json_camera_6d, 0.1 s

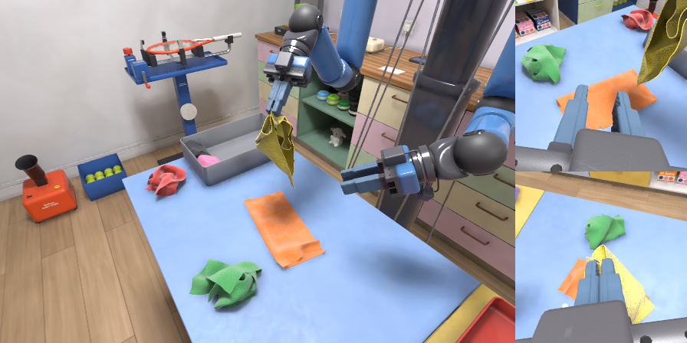R 36 -140 627, -34 93 -13, -88 -27 39, 4. L 188 21 584, -86 24 45, 24 -60 76, 28. Base. Camera 607, -3 -79 -62
{"right": {"position": [0.036, -0.140, 0.627], "rotation": [-0.330, -0.248, -0.911, -0.881, -0.267, 0.392], "gripper": 0.004}, "left": {"position": [0.188, 0.021, 0.584], "rotation": [-0.454, -0.764, -0.458, 0.238, -0.600, 0.764], "gripper": 0.028}, "base": [0.000, 0.000, 0.000]}

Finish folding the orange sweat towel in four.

{"right": {"position": [0.037, -0.140, 0.627], "rotation": [-0.329, -0.248, -0.911, -0.882, -0.265, 0.391], "gripper": 0.000}, "left": {"position": [0.188, 0.021, 0.584], "rotation": [-0.454, -0.764, -0.458, 0.238, -0.599, 0.764], "gripper": 0.028}, "base": [0.000, 0.000, 0.000]}
